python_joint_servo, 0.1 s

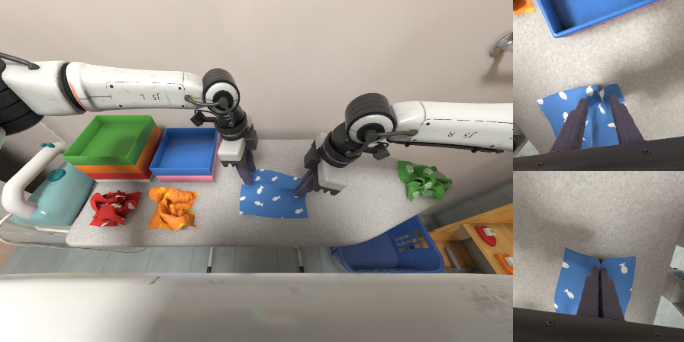R joints 90 48 -98 124 -93 71 -6, 372 -123 914, 3 20 -98, -99 14 0, 3. L joints 94 23 -101 99 -84 71 -26, 427 20 916, -3 -17 -98, 98 -18 0, 38. Torso joints 383. Base. Head 0 55. Camera 142 0 1341, 57 0 -82, 0 -100 0
right.servo_j([1.571, 0.840, -1.714, 2.158, -1.632, 1.247, -0.112])
right.gripper.move(0.003)
left.servo_j([1.633, 0.408, -1.760, 1.734, -1.461, 1.240, -0.451])
left.gripper.move(0.038)
torso.move(0.383)
base.move(0.000, 0.000, 0.000)
head.move(0.001, 0.959)

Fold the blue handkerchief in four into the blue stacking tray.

right.servo_j([1.562, 0.838, -1.720, 2.156, -1.644, 1.238, -0.112])
right.gripper.move(0.000)
left.servo_j([1.591, 0.390, -1.775, 1.696, -1.499, 1.216, -0.465])
torso.move(0.387)
head.move(-0.001, 0.958)
